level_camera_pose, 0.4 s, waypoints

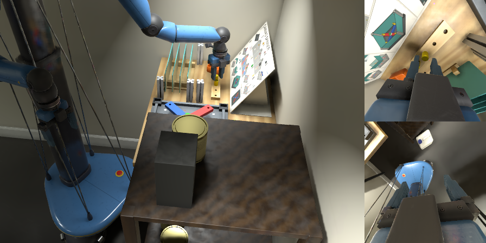R -402 853 831, 12 99 -8, -55 0 -84, 94. L 195 970 1358, 0 100 0, -91 0 -40, 31. Base. Camera 1043, 2 69 73, 100 -2 0
R399713458512599492445500416094 L549742590500600500409500460031 B500500500

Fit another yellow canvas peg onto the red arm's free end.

L549752589500600500409500459031
